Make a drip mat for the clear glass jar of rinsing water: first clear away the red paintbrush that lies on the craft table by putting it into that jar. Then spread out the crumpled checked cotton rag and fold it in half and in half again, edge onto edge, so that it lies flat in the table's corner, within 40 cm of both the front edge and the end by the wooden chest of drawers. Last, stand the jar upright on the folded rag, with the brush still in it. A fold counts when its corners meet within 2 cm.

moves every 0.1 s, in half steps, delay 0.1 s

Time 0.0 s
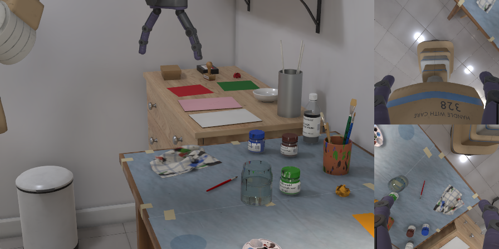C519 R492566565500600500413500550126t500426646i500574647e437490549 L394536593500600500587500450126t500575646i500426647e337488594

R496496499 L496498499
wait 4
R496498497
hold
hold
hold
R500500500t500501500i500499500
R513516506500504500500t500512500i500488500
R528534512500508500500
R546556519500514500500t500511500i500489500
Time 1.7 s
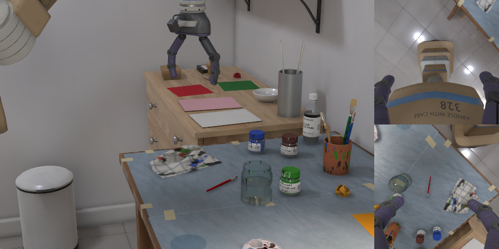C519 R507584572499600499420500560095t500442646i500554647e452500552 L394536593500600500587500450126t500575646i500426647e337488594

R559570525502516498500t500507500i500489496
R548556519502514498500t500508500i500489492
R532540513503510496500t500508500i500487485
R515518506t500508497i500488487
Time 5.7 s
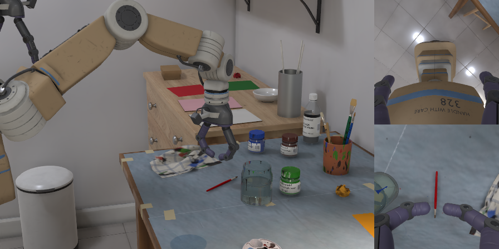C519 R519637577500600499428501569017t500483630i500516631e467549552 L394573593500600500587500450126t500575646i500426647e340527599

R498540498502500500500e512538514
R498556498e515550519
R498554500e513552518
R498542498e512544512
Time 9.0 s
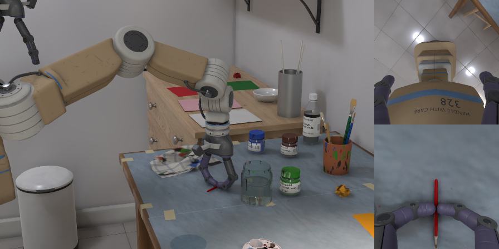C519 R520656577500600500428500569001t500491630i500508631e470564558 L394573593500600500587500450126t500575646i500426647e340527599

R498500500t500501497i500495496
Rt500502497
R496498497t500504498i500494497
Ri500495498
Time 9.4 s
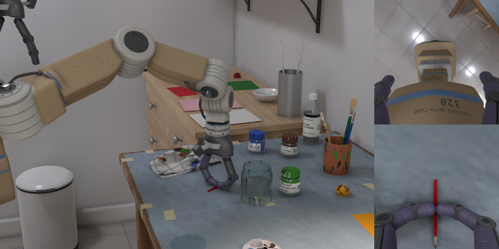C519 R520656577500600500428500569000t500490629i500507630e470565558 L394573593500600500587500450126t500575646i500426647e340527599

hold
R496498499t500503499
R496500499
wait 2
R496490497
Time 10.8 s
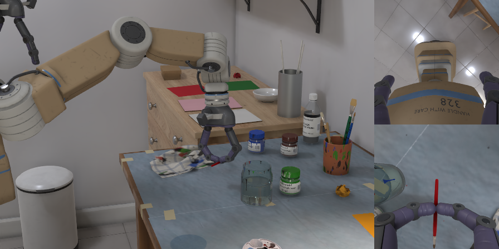C519 R522637576505598482415514551000t500491630i500507631e469559557 L394573593500600500587500450126t500575646i500426647e340527599

R515416484458452494500
R517432480458452494500
R520442477457452493500
R520452475457454493500e487516520
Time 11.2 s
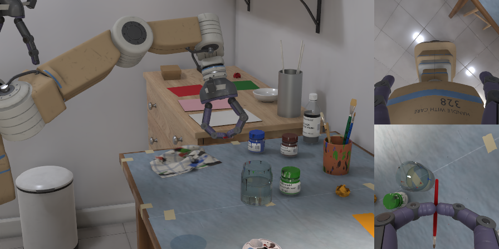C519 R526620572520589458405527513000t500491630i500507631e469559556 L394573593500600500587500450126t500575646i500426647e340527599

R522460473458454494500e484516524
R525464471457452493500e477520531
R525468471458454494500e472526538
R518476474466462495500e473532532
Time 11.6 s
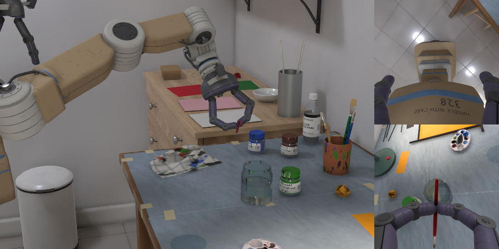C519 R533612567541572444409529472000t500491630i500507631e465561561 L394573593500600500587500450126t500575646i500426647e340527599

R512482476472470496500e461544543
R512486476474474496500e445560554
R516484476473468494500e430588558
R523484471467460493500e430610546
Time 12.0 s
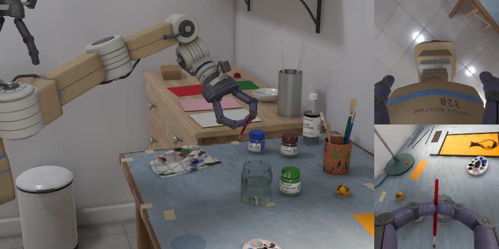C519 R537609562555559441419522446000t500491630i500507631e456570570 L394574593500600500587500450126t500575646i500426647e340527599

R529484468463454490500e439622527
R532490462459454492500
R527490468463458492500
R518494476471468493500
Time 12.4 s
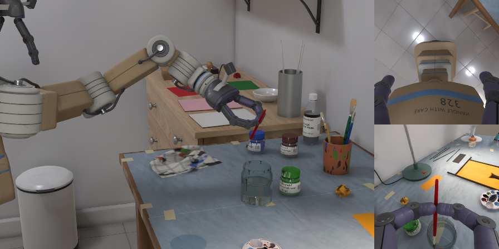C519 R544607556575542449441507419000t500491630i500507631e444594577 L394573593500600500587500450126t500575646i500426647e340527599

R510496485483480495500
R503496492492492497500
hold
hold
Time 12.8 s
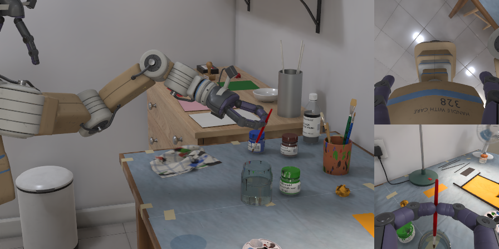C519 R547607554582535455452500412000t500491630i500507631e441605575 L394573593500600500587500450126t500575646i500426647e340527599

R496516497i500494496
R496538497
R498550498
R498552498500500498500
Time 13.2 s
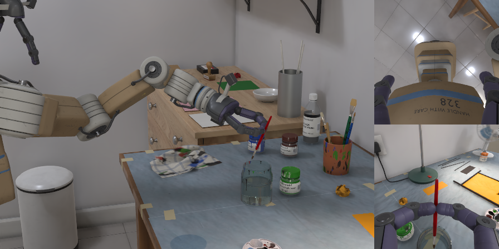C519 R547612554582535455452500412000t500491630i500507631e440607574 L394573593500600500587500450126t500575646i500426647e340527599

R496556497
R496554497
R498546498
R498536500
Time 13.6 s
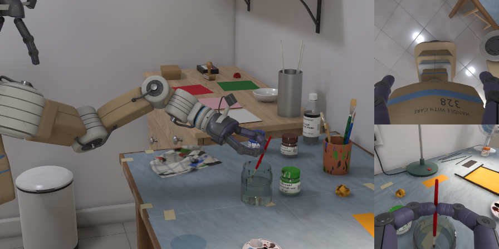C519 R547624554582534455452500412000t500491630i500507631e438614572 L394573593500600500587500450126t500575646i500426647e340527599

R496520497
hold
hold
R498496500
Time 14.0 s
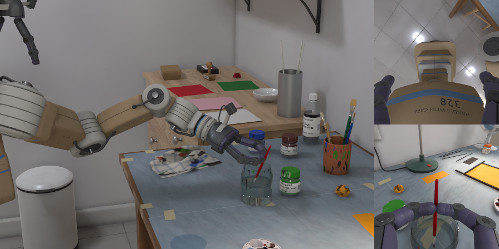C519 R547628554582534455452500412000t500491630i500507631e438617571 L394573593500600500587500450126t500575646i500426647e340527599

hold
Rt500495506i500502504
Rt500475516i500524516
Rt500453519i500544519
Rt500445510i500557512
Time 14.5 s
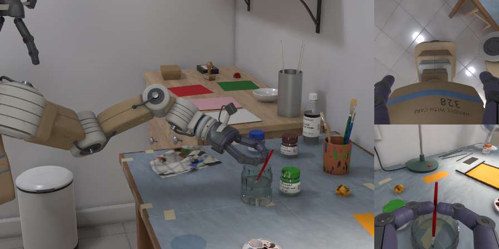C519 R547628554582534455452500412009t500485637i500510636e438617571 L394573593500600500587500450126t500575646i500426647e340527599

Rt500458501i500544503
Rt500477497i500526498
Rt500491498i500515497
hold
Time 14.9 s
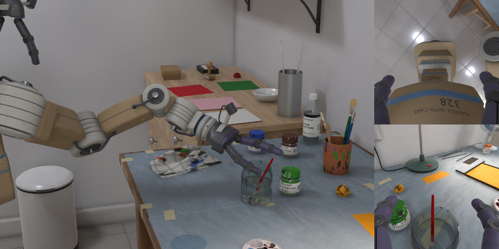C519 R547628554582534455452500412121t500429647i500566649e438617571 L394573593500600500587500450126t500575646i500426647e340527599

R494492501t500504499i500498498
R483476507504504503500t500512499i500490499
R467456515508506503500t500513499i500489499
R451434527511510506500t500511500i500489500
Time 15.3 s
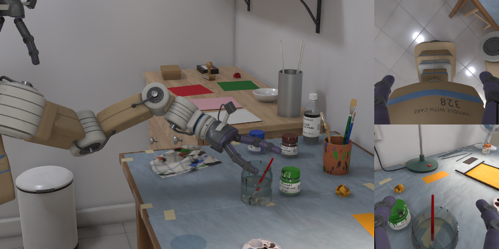C519 R546627554582535454451501413120t500431646i500567647e437616572 L394574593500600500587500450126t500575646i500426647e340527599

R443426532517516511500t500507500i500488500e500424528
R448438535528524516500t500505500i500488500
R457458532535532522500t500505500i500489500e530364519
R467478527539534524500t500506500i500488500e540346506
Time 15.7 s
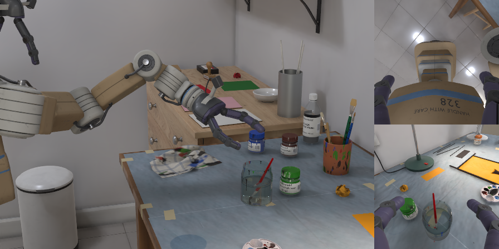C519 R535615561574546451442508419094t500443646i500553647e437601577 L394574593500600500587500450126t500575646i500426647e340528599

R473488528541534524500t500507500i500488500e549346483 Le503504505
R473496528543534525500t500508500i500488500e558358462
R469504532543532525500t500508500i500488500e562382449
R462506537543532525500t500508500i500488500e557398442
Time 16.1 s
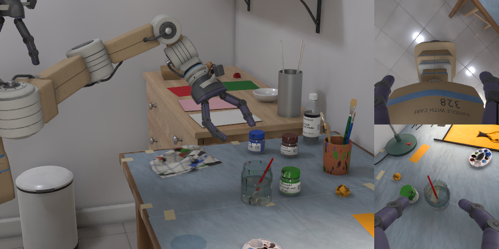C519 R529614567551572452421516440073t500451646i500540647e445570575 L394574593500600500587500450126t500575646i500426647e340528599

R453514541543534525500t500508500i500488500e547416443
R440522545543534525500t500508500i500488500e531442454
R432530550543532525500t500512500i500495500
R425538555539530524500t500512500i500495500
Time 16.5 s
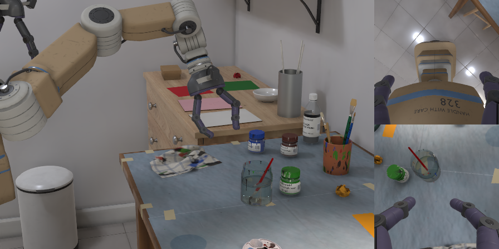C519 R520617576527591467407516467049t500461646i500527647e453553565 L394573593500600500587500450126t500575646i500426647e340527599

R423544555533528521500t500512500i500497500
R422550557528524516500t500502500
R425552555522518514500t500503499i500492498
R425552555519514511500t500505500i500499500
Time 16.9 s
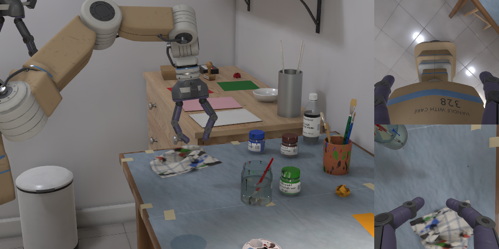C519 R504627589509599487401507489032t500473646i500522647e451550565 L394573593500600500587500450126t500575646i500426647e340528599

R429550552517512511500t500504499i500496499
R443540542513508508500t500506499i500494498
R459528528509506505500t500502500i500502500
R478514513i500504501
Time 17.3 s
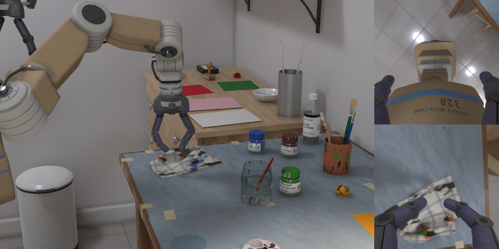C519 R490637600501600498400501499023t500477645i500517646e445552569 L394573593500600500587500450126t500575646i500426647e340528599

hold
hold
hold
hold
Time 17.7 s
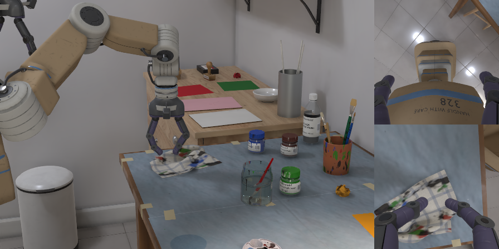C519 R488639602500600500400500500026t500479646i500521647e444553570 L394573593500600500587500450126t500575646i500426647e340528599

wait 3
R498512498
R498530498
R496540497500498498500
R494540497
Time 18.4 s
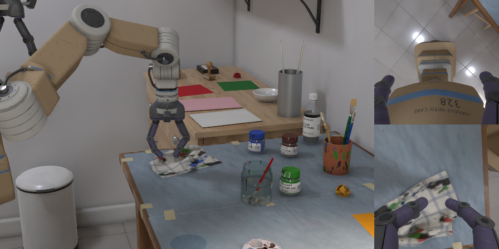C519 R488643602500600500400500500026t500479646i500521647e444555571 L394573593500600500587500450126t500575646i500426647e340528599

R496530497
R496520499
R496514499
R496512499
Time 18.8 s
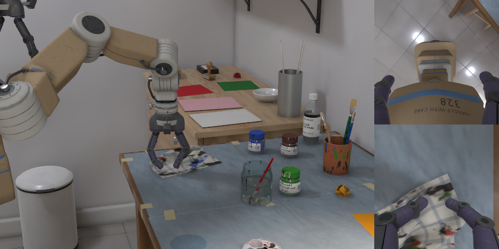C519 R488650602500600500400500499026t500479646i500521647e443559573 L394573593500600500587500450126t500575646i500426647e340528599

hold
hold
R498498498
hold
R499498494
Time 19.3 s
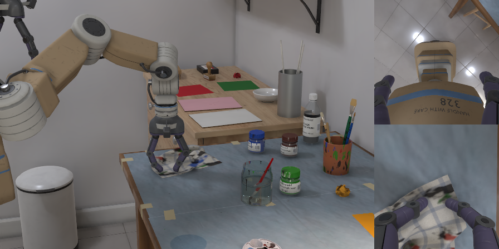C519 R488652602500600500400500499026t500479646i500521646e444560573 L394573593500600500587500450126t500575646i500426647e340528599

R502500476500496500500
R505500454500492500500
R507500440500488500500
R508500432498486500500
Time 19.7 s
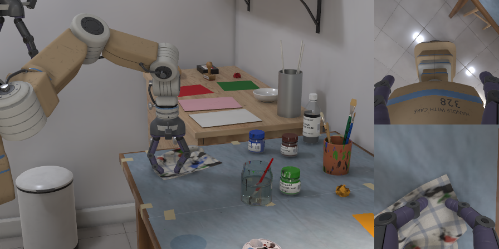C519 R489652597500600500400500496025t500479646i500520646e443559573 L394574593500600500587500450126t500575646i500426647e340528599

R509500431498486500500i500501501
R511502431498488500500t500499501
R513502431500488500500
R515502431500488500500i500502501
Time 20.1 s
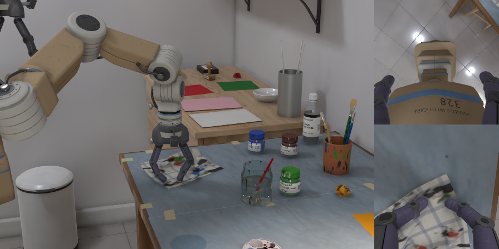C519 R491652584500600500401500487024t500479646i500520646e442558573 L394574593500600500587500450126t500575646i500426647e340528599

R517502432498488500500
R519502432498488500500
R521502432498488500500i500503501
R523502431498488500500
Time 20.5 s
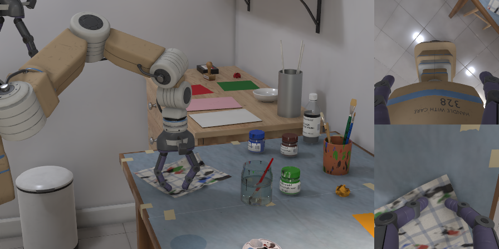C519 R495652571500600501402501478025t500479646i500520646e445558572 L394574593500600500587500450126t500575646i500426647e340528599

R522502433498488500500
R522502433500488500500
R522500433500488500500
R524500433498488500500t500498500
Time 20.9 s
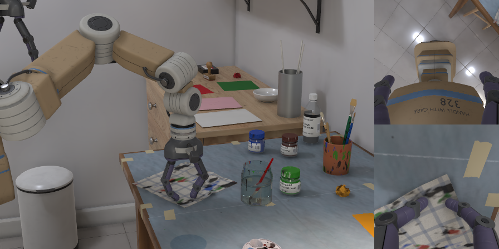C519 R500652557500600501405501470026t500479646i500521646e452559569 L394574593500600500587500450126t500575646i500426647e340528599

R521500441498490500500
R515500452498492500500i500502501
R507500471
R500500488
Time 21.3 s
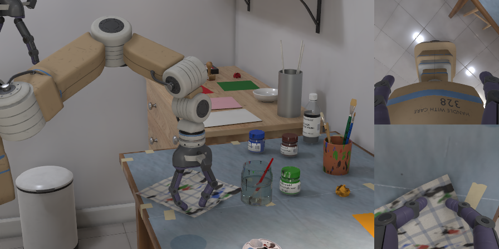C519 R505652545500600500407500463027t500477646i500521646e459560565 L394573593500600500587500450126t500575646i500426647e340528599

Rt500500501i500502502
hold
R498496498t500495500i500508501
R498476500500498500500i500509501
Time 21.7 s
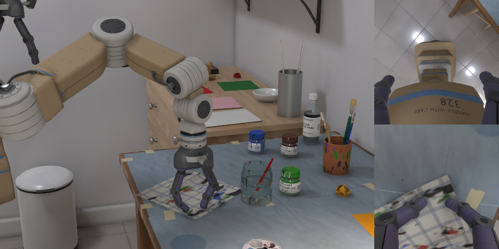C519 R505652544500600500407500463027t500477647i500521647e460560564 L394573593500600500587500450126t500575646i500426647e340528599

R497454508500494500500i500509500
R492450541500476500500t500499500i500502500e476464500
R488460575500456500500i500498499e471468504
R490474592500446500500t500501500
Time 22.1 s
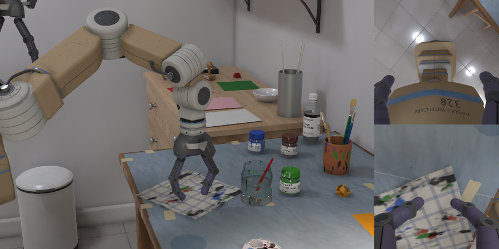C519 R505644550500600500412500452040t500473646i500529648e457555564 L394573593500600500587500450126t500575646i500426647e340527599

R490488590500448500500
R492512568500460500500
R493532543502474500500
R495538519502488500500
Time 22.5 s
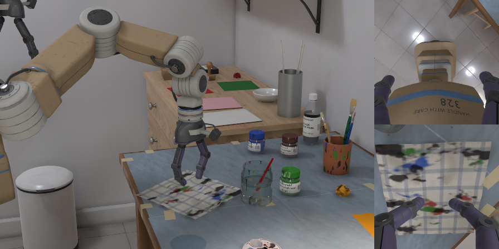C519 R503644566500600499433499426037t500473646i500527647e452555567 L394574593500600500587500450126t500575646i500426647e340527599

R497536506
R498526500
R496518497
hold
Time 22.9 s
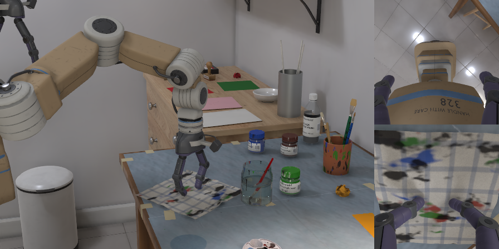C519 R503652568500600500435500424037t500473646i500526647e453560569 L394573593500600500587500450126t500575646i500426647e340527599

hold
hold
Rt500505500i500495500
hold
Rt500505500
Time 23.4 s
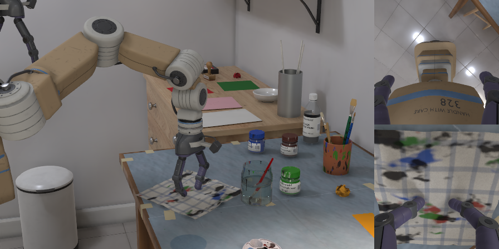C519 R503652568500600500435500424033t500475646i500525646e453561569 L394573593500600500587500450126t500575646i500426647e340527599

Rt500505500i500496500
Rt500505500i500496500
Rt500505500i500496500
Rt500505500i500496500
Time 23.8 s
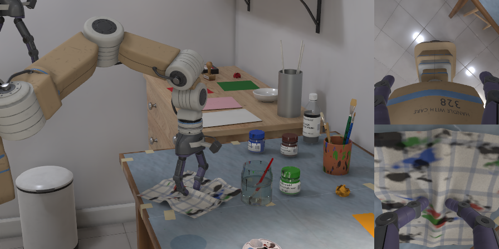C519 R503652568500600500435500424023t500481646i500520646e453561569 L394574593500600500587500450126t500575646i500426647e340527599

R496500497t500505500i500496500
Rt500504500i500496500
Rt500504500i500499500
Rt500504500i500502500
Rt500504501
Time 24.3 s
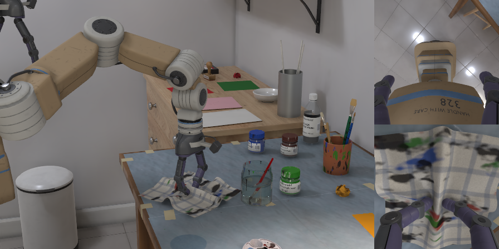C519 R503652568500600500435500424013t500486646i500516646e453561569 L394574593500600500587500450126t500575646i500426647e340527599

Rt500504501
R496502497t500504501
R496502497t500505500
Rt500505500i500501501
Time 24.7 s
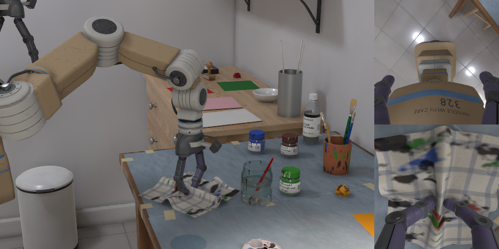C519 R503652568500600500435500424010t500492646i500518646e453561569 L394573593500600500587500450126t500575646i500426647e340527599

Rt500505500
R494500497t500504500
Rt500503499i500494499
R496500497t500506497i500488496
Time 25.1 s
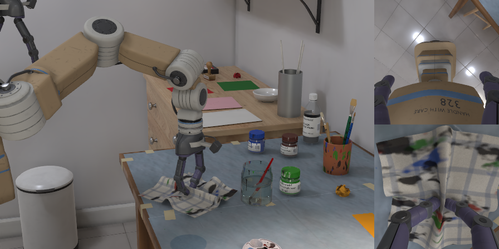C519 R503652568500600500435500424003t500498646i500518646e453561569 L394573593500600500587500450126t500575646i500426647e340527599

Rt500509495i500483494
hold
R496500497
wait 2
R500478502
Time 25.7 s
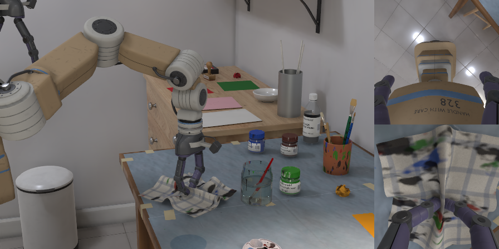C519 R503652568500600500435500424000t500499645i500515646e453561569 L394573593500600500587500450126t500575646i500426647e340527599

R503456507
R508440513
R515438519
R524446530
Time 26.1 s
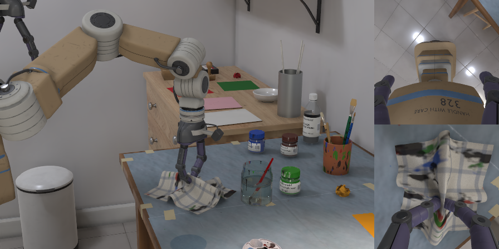C519 R505643570500600500435500424000t500499645i500515646e453557568 L394573593500600500587500450126t500575646i500426647e340527599

R532460539
R539472548
R541482551502500498500
R541490551505500497500
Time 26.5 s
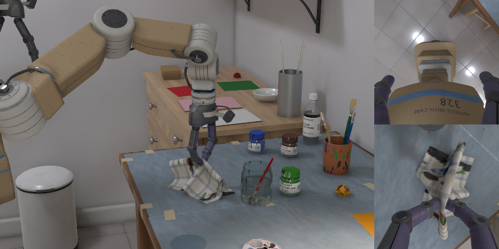C519 R513636579499600499435499424000t500499645i500515646e460554562 L394573593500600500587500450126t500575646i500426647e340527599

R541496551505500495500
R541502551507500493500
R541506551509500491500
R539514549514500488500
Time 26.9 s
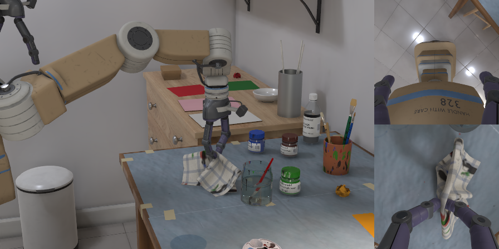C519 R522636590503600503435504424000t500499645i500515646e473561553 L394573593500600500587500450126t500575646i500426647e340527599

R538520544516500486500
R536526544519500485500
R536530544519500483500
R533532546521498483500
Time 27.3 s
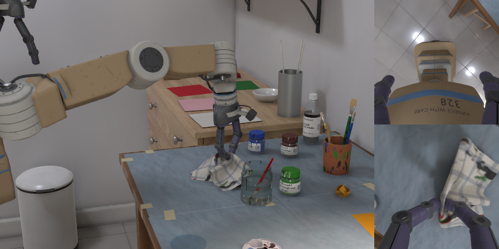C519 R531642600512598513435518426000t500499645i500515646e477571551 L394573593500600500587500450126t500575646i500426647e340527599

R532532543521498481500
R527528535517498484500
R518522527514498486500e497522510
R508510513e495508507
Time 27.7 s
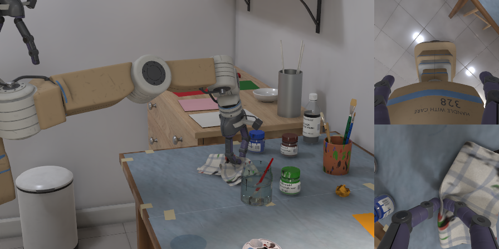C519 R538648609522594525439533428000t500499645i500515646e478579552 L394573593500600500587500450126t500575646i500426647e340527599

R499500504
hold
hold
hold
hold
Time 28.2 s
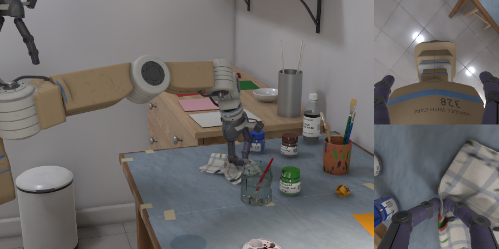C519 R540649610524593528440537429000t500499645i500515646e477579553 L394573593500600500587500450126t500575646i500426647e340527599

R492496499
R492496501
R492496499
R492496497
hold
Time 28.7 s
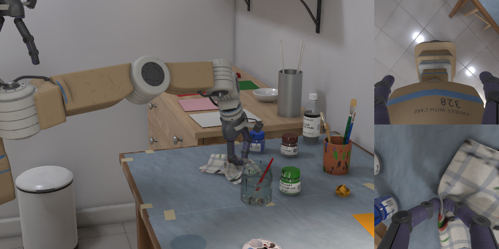C519 R539649611524593528440537429000t500499645i500515646e477579553 L394573593500600500587500450126t500575646i500426647e340527599

hold
Rt500507496i500486495
Rt500498499i500492498
R494494497t500489500i500498500
Rt500486501i500501501
Rt500487501i500504501
